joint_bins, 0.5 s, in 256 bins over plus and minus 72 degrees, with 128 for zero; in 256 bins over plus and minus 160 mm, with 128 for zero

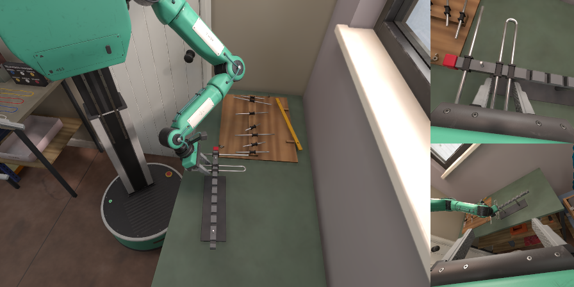R joints -16 37 23 142 -86 78 -10, 363 -235 471, 33 82 -47, 74 -53 -41, 110. L joints 23 38 -74 109 5 -100 -54, 416 254 115, 31 48 -82, 85 -53 1, 40. Torso joints 929. Base. Camera 911 -9 908, -56 34 -76, 51 86 1

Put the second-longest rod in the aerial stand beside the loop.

128 128 128 128 128 128 128 255 129 130 129 137 130 121 127 94 128 128 128 128
